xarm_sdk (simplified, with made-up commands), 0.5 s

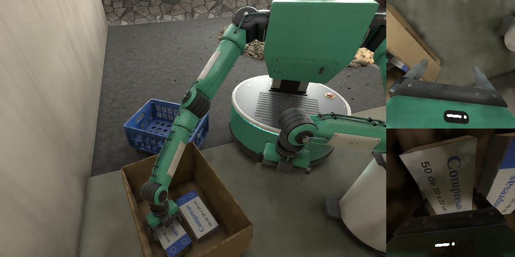R 742 -371 42, 15 23 -96, -83 56 0, 95. L 583 -39 321, 0 0 -100, 0 100 0, 110. Camera 1028 -138 857, -71 -28 -64, -34 94 -4
right.set_servo_cartesian([742.3, -370.8, 41.9, -179.9, 15.8, -123.7])
right.set_gripper_position(733)
left.set_servo_cartesian([583.0, -39.1, 321.4, 179.9, -0.1, -180.0])
left.set_gripper_position(850)

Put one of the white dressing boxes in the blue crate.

right.set_servo_cartesian([740.7, -369.5, 83.0, -179.8, 15.7, -123.6])
right.set_gripper_position(718)
left.set_servo_cartesian([583.0, -39.1, 321.2, 179.9, -0.1, -180.0])
